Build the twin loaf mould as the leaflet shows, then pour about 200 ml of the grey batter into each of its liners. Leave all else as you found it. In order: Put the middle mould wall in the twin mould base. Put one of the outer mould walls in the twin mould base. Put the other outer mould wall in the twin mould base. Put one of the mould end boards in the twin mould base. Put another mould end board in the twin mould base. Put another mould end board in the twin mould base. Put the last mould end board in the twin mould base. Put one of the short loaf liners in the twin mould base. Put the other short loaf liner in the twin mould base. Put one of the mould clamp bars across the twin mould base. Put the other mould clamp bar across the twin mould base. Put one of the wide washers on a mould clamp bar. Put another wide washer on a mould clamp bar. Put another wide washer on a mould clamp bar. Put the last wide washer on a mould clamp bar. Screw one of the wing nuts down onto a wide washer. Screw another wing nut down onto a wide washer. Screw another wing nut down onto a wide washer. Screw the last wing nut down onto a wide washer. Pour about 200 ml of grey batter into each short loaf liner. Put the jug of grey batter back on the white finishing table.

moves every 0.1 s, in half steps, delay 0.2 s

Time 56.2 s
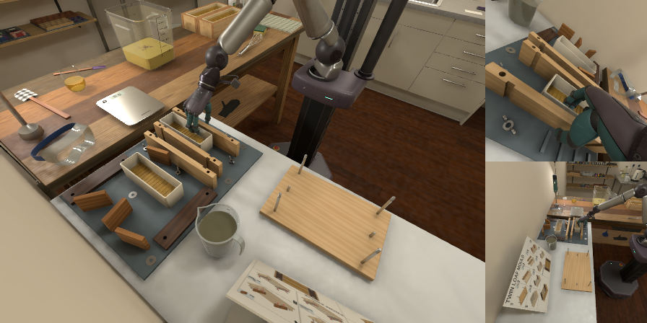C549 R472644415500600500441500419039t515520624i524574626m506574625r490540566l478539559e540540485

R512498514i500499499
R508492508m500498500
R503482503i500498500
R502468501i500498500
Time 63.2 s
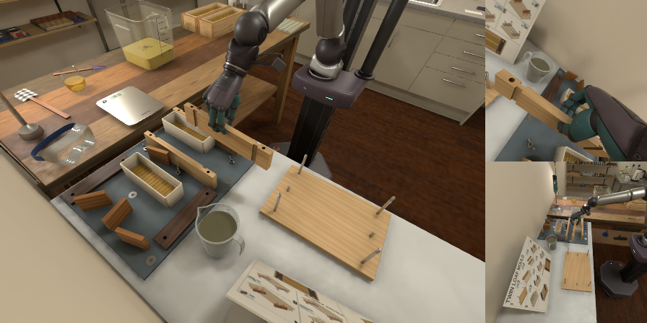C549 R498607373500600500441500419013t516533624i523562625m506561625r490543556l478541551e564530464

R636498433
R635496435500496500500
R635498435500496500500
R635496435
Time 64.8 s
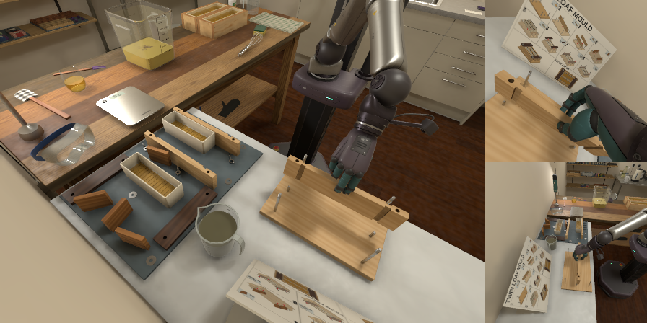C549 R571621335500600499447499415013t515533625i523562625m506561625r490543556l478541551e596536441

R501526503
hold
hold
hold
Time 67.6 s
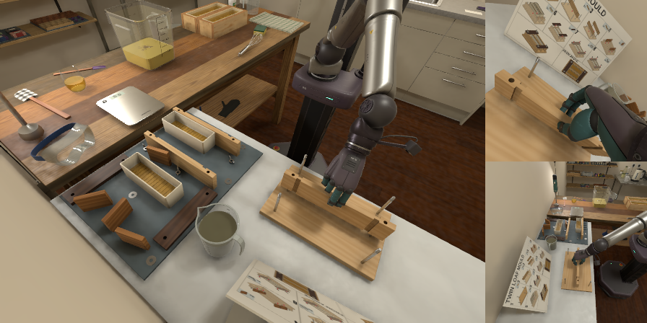C549 R571633335500600501447501415013t515533625i523562625m506561625r490543556l478541551e596539438

R499522502
R501528503
R501524503
hold
hold
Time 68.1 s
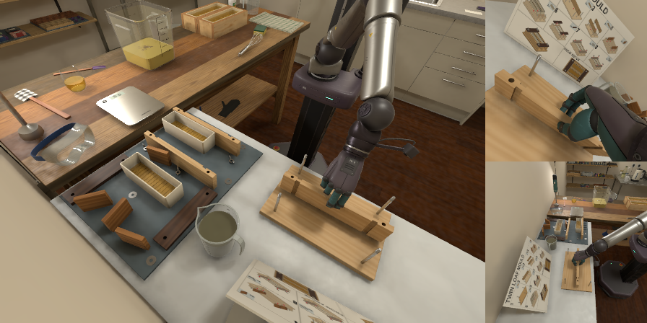C549 R571636335500600501447501415013t515533625i523562625m506561625r490543556l478541551e596540436

hold
hold
hold
R500500504
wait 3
R501502503t500508498i499496499m500495498
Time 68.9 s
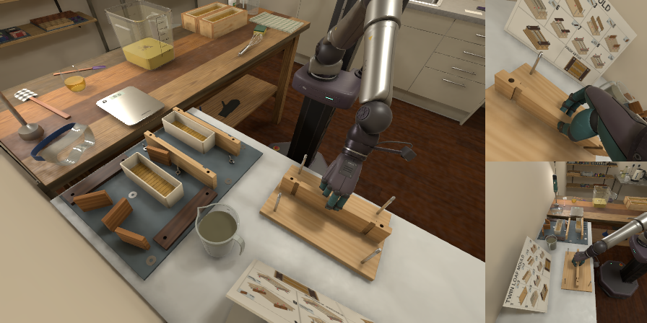C549 R571637335500600501447501415013t515533625i523562625m506561625r490543556l478541551e597541436

Rt500499500i500499500m500499500
Rt500498500i500502500m500502500
Rt500496500i500504500m500504500
Rt500494500i500507500m500506500r500499502l500499501
Rm500505500r500497503l500499504
Rt500498500i500501500m500502500r500498506l500499503
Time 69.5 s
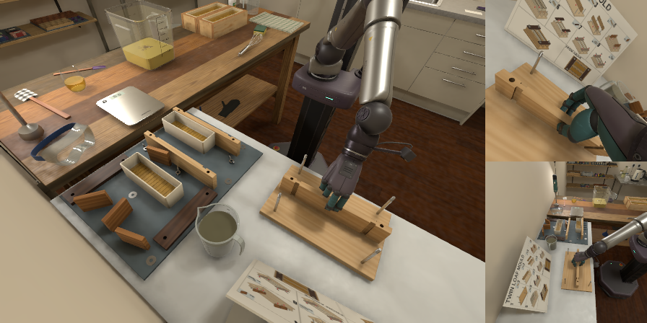C549 R571638335500600501447501415022t515528625i523566625m506565625r490543556l478541551e597541436

Rr500499504l501499505
Rl501500503
Rr500500502l500500503
Rr500500502l500500502
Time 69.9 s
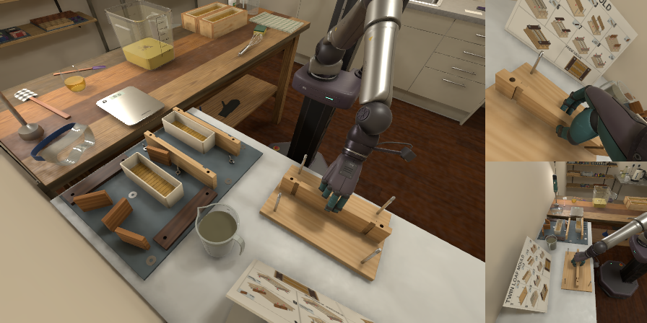C549 R571638335500600501447501415026t515526625i523567625m506567625r490540562l478540557e597541436

Rr500500502
Rr500500502
Rr500500502l501500501
Rr500500502
Rl500499501
hold
R498496504
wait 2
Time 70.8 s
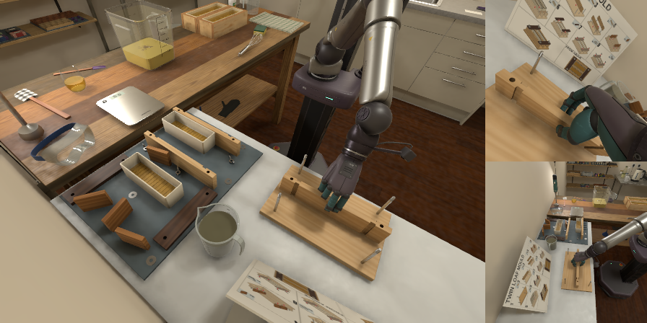C549 R571638335500600501447501415026t515526625i523567625m506567625r490540566l478539560e597541436

R497466503t500498500i500502500m500502500l501500500
R489436506
R468404515
R440396525
R408414538500502500500
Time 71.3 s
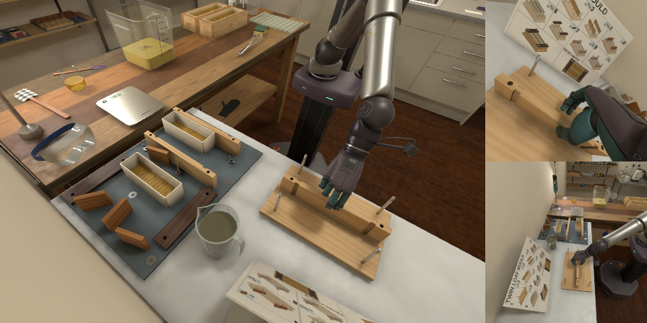C549 R570633336500600501447501415029t515525625i523569625m506569625r490540566l479539560e596539437

R383442547
R369470554500502500500
R361486557500502500500
R359494556500504500500
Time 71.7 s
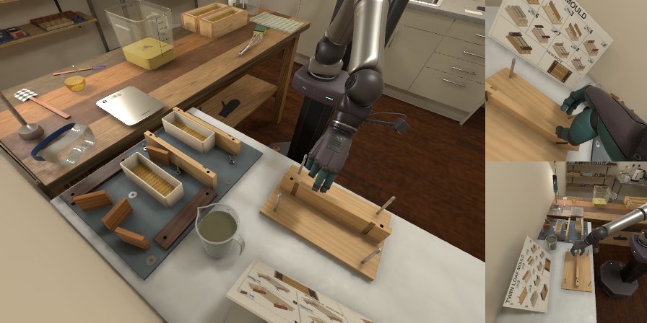C549 R554620342500600501446501416030t515524625i523569625m506569625r490540566l479539560e587533446

R357496557
R357498557e420504530
R356498559
R356498559498502499500
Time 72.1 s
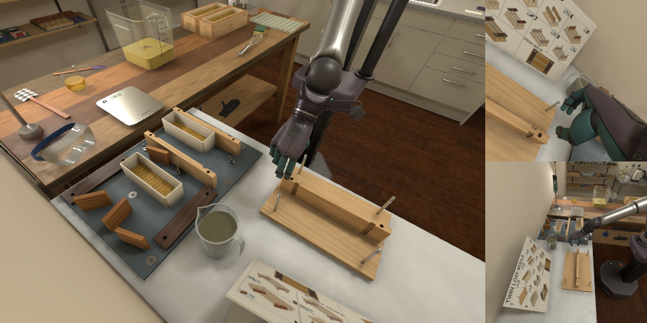C549 R532619350500600501445501417030t515524625i523569625m506569625r490540566l479539560e576533450

R356498559498504499500
R357498557
R357500557499504502500
R357498557
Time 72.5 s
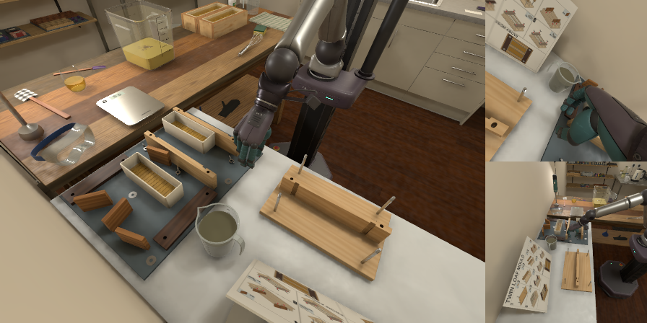C549 R509619359501600501444501417030t515524625i523569625m506569625r490540566l479539560e564535455

R359498558
R356498559500502500500
R359500558498504499500
R357502557
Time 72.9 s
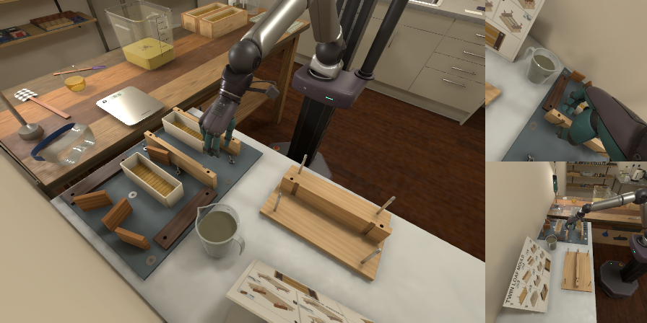C549 R487619367500600501443501418030t515524625i523569625m506569625r490540566l479539560e552540458

R361510557
R379534551
R402558542499502502500
R436574529
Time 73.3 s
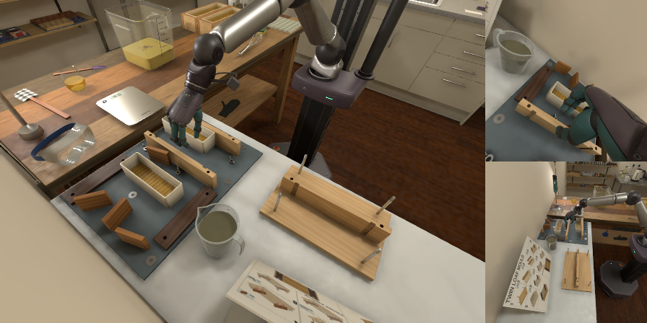C549 R465621376500600500441500419030t515524625i523569625m506569625r490540566l479539560e540549461

R463574517
R485554509
R496530505
R499512502500500500500
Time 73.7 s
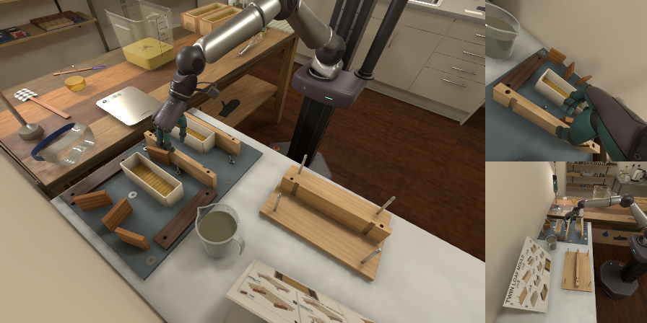C549 R457632379500600500441500419030t515524625i523569625m506569625r490540566l479539560e534556461

hold
R502500501
hold
hold
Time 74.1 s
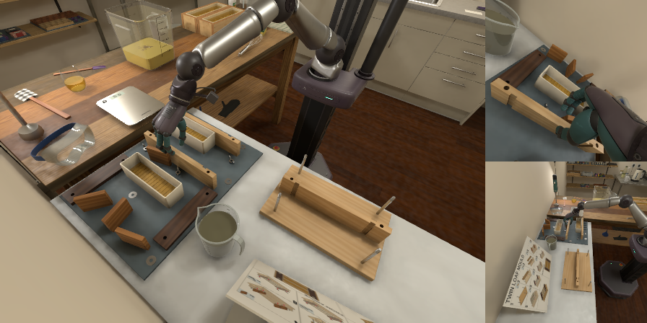C549 R457634379500600500441500419030t515524625i523569625m506569625r490540566l479539560e533557461

hold
R502498501
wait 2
R504512500
R504526500
R504542500
R504548502
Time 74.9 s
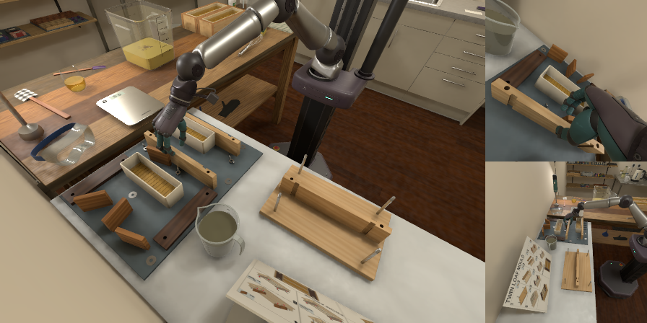C549 R457635379500600500441500419030t515524625i523569625m506569625r490540566l479539560e533558460

R501538503
hold
hold
hold
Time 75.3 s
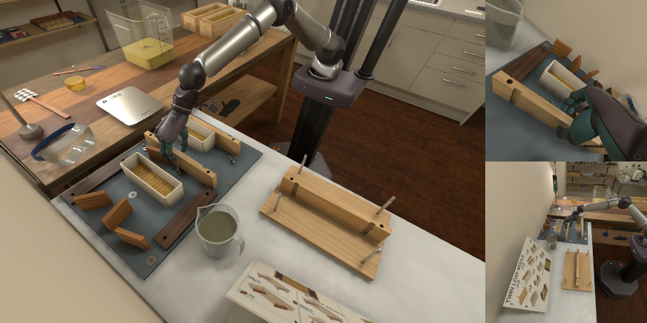C549 R457642379500600500441500419030t515524625i523569625m506569625r490540566l479539560e532560460

hold
Rt500507500i500496500m500495500
R502498501
Rt500507499i500496500m500495500
Rt500506499i500495500m500495500
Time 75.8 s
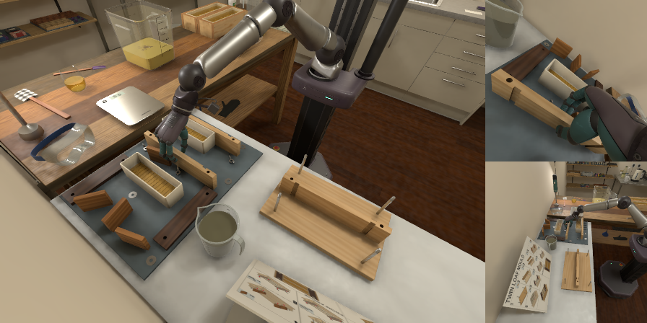C549 R457642379500600500441500419021t515529625i523566625m506565625r490540566l479539560e532560460

Rt500505500m500495500
Rt500499500i500495500m500499500
Rt500503499i500499500m500498499
Rt501510497i500497499m500495498r500500498l500500498
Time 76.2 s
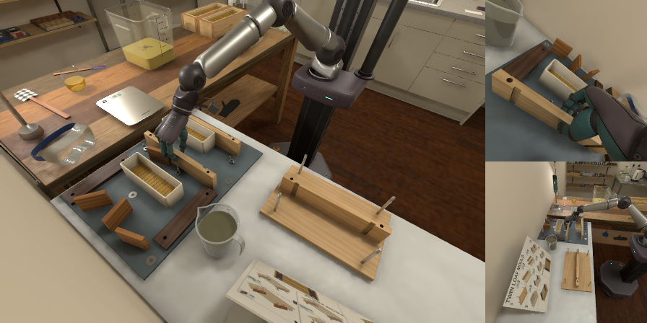C549 R457642379500600500441500419015t515531625i523562626m506562626r490540566l479539560e532560460

Rt502517495i499495498m500493497r500500497l500500497
Rt502518494i499493498m500492497r500500497l501500497
Rt502518494i499492497m500491496r500500497l501501497
R502490501r500500497
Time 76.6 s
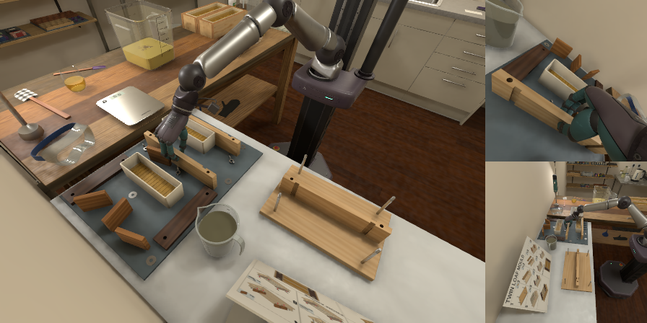C549 R457642379500600500441500419013t515533624i523562625m506561625r490540564l479539558e532560460

R502482501m499491496r500500497l500500498
R502470501r500500497l500500498
R501464503
R501470503r500501497l500501498
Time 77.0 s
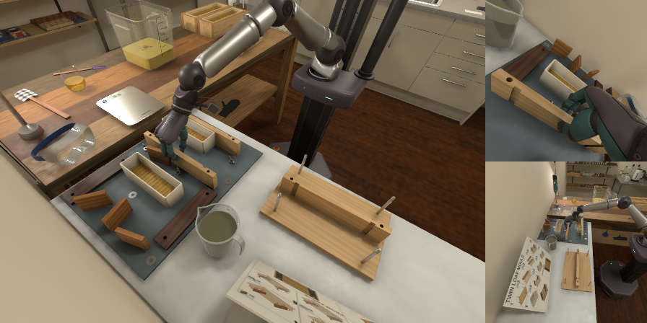C549 R457641379500600500441500419013t515533624i524561625m507561625r490540560l479540555e532560460

R501480503
hold
Rr499501499l500501499
hold
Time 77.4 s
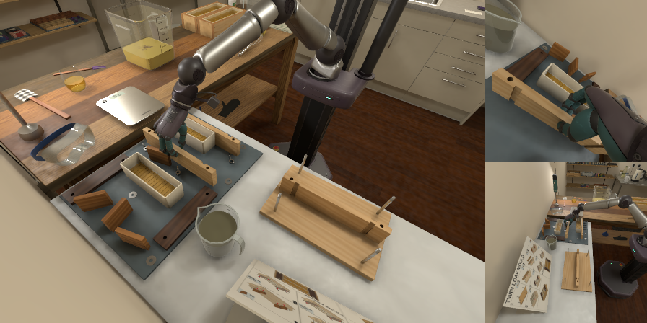C549 R457637379500600500441500419013t515533624i524561625m506561625r490541557l479540552e533558460

hold
R502466501r500501499l500501499
R504432500
R514394493
R530376486
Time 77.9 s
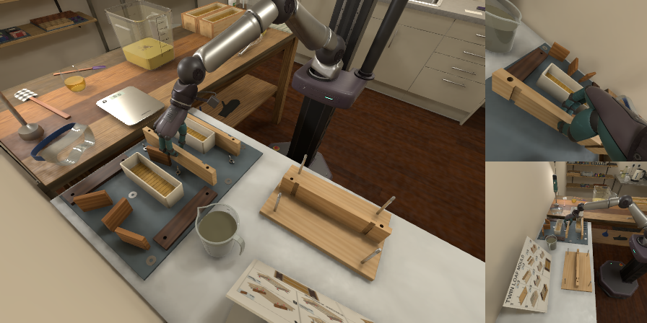C549 R457635379500600500441500419013t515533624i524561625m506561625r490542556l478542551e534557461

R553376472
R576386458
R599414446
R614440435
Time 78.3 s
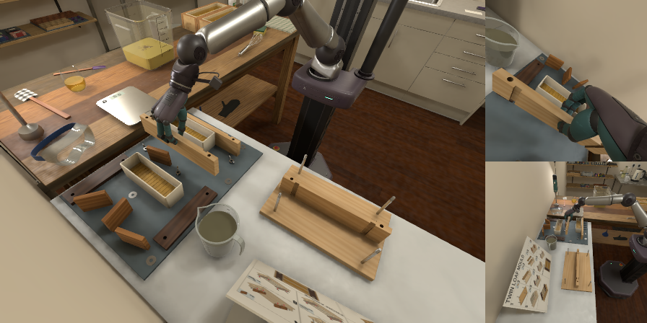C549 R462617376500600500441500419013t515533624i524561625m506561625r490542556l478542551e540549460

R623466428500498500500
R629482426
R630492427
R630496427499498502500
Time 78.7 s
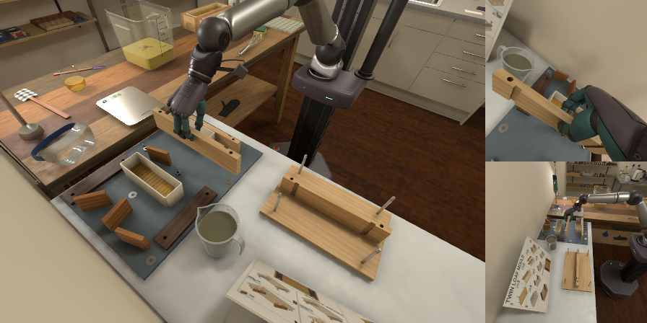C549 R479608366500600500441500419013t515533624i524561625m506561625r490542556l478542551e551542456

R630496427
R631496425
R631496425500498500500
R631498425500498500500
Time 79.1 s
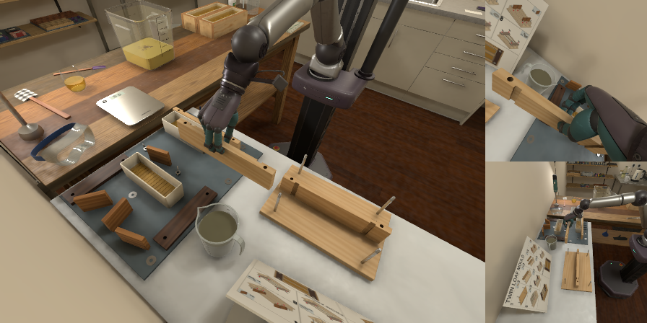C549 R496608355499600500442500419013t515533624i524561625m506561625r490542556l478542551e559539452

R630496427e554506460
R630496427500498500500
R630496427
R630498427499498502500
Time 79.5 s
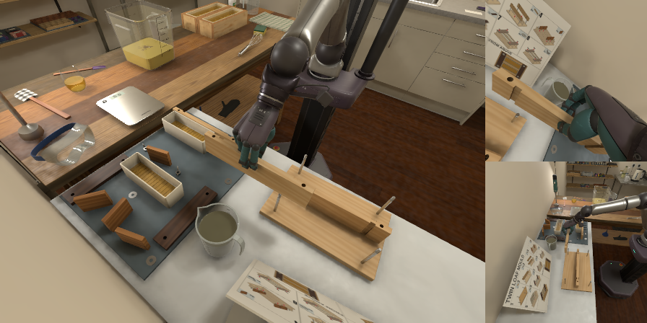C549 R519608341499600500443499418013t515533624i524561625m506561625r490542556l478542551e570539445

R630498427499498502500
R630498427
R625500429
R617506432498498499500
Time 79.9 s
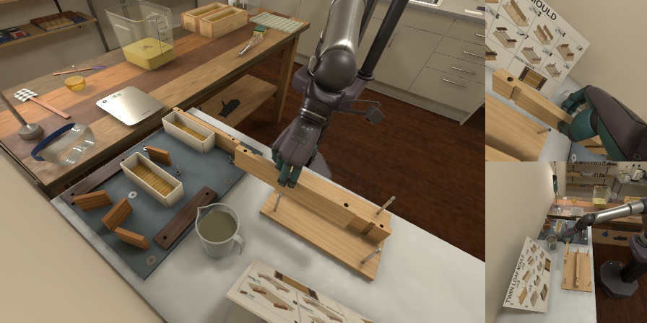C549 R540608329498600500444499417013t515533624i524561625m506561625r490542556l478542551e580542437

R590522451
R559536468
R530532486
R512520496
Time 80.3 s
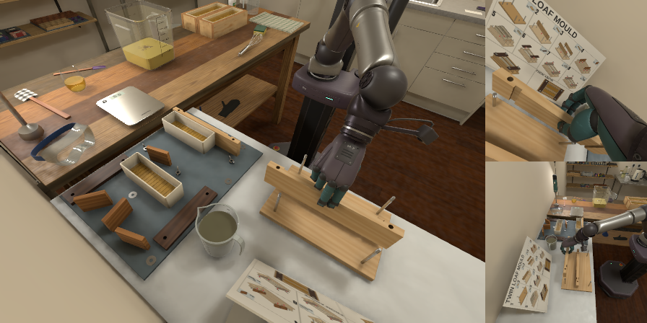C549 R557610319498600500444499417013t515533624i524561625m506561625r490542556l478542551e586547431

hold
hold
hold
hold
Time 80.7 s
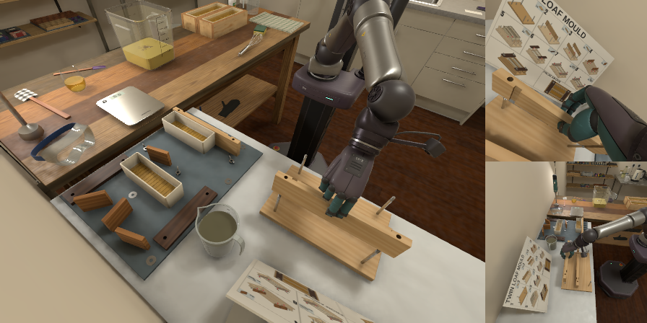C549 R559614318499600500444499417013t515533624i524561625m506561625r490542556l478542551e587548430

hold
hold
R496496505
hold
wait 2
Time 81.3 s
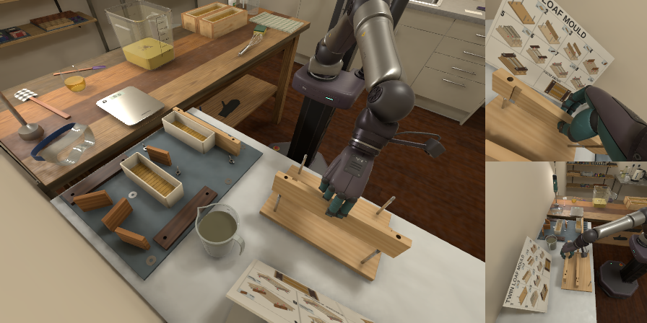C549 R559614318499600500444499417013t515533624i524561625m506561625r490542556l478542551e587548430

hold
R501498503502500501500
R501502503
R501504503
R500506504
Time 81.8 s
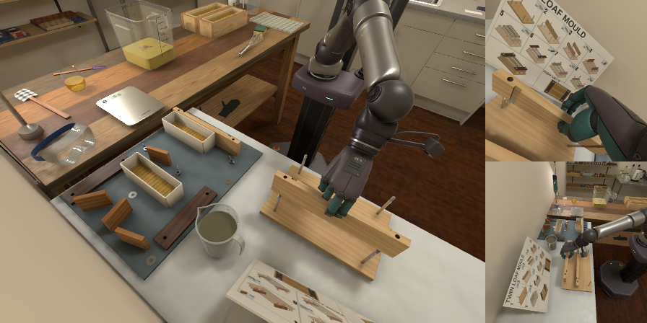C549 R559614318498600500444499417013t515533624i524561625m506561625r490542556l478542551e587548429

R500506504
R500508504
R498508504
R498510504
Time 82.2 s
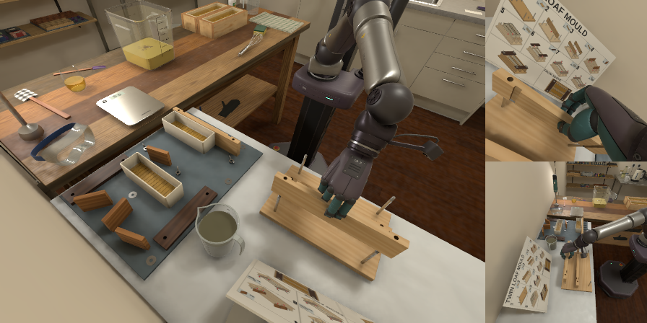C549 R559615318498600500444499417013t515533624i524561625m506561625r490542556l478542551e587549429

hold
hold
hold
hold
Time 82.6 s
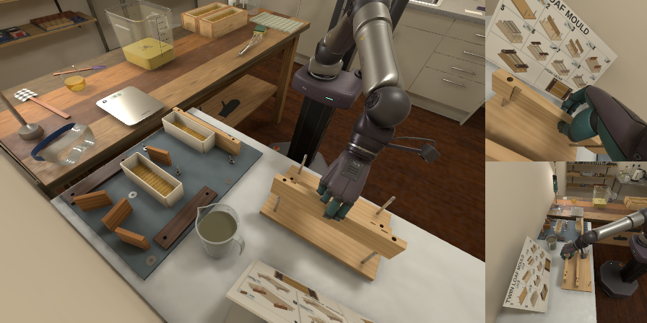C549 R559617318498600500444499417013t515533624i524561625m506561625r490542556l478542551e587549429

R501504503
R501510503
R500512504
R502510505
R501506507
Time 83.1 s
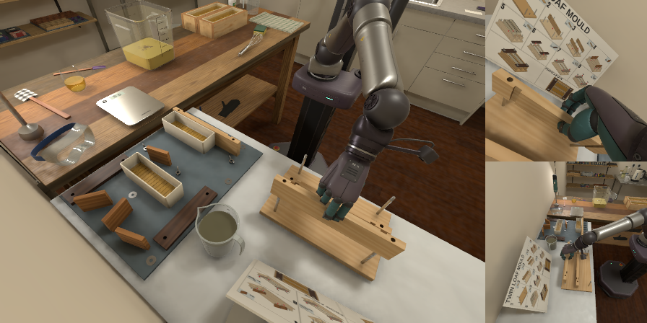C549 R559619318498600500444499417013t515533624i524561625m506561625r490542556l478542551e587549429

R500502504
R499500502
R496500498
R496500498
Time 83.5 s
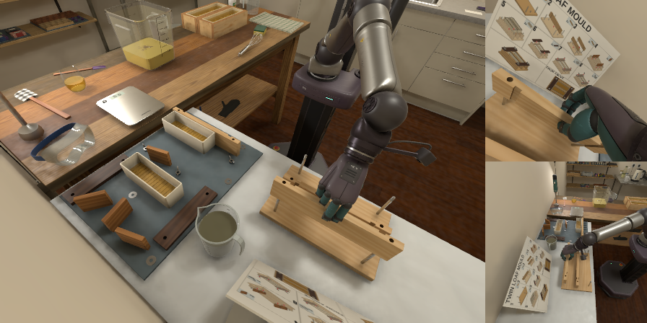C549 R559620318498600500444499417013t515533624i524561625m506561625r490542556l478542551e587549429

hold
R499500502
R502498505
hold
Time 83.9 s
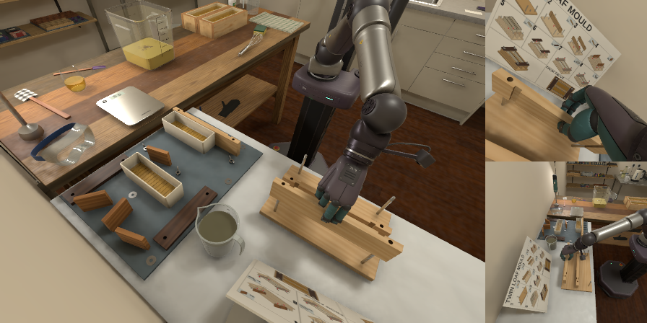C549 R559621318498600501444500417013t515533624i524561625m506561625r490542556l478542551e587550428

hold
hold
hold
R498518504
R498540504
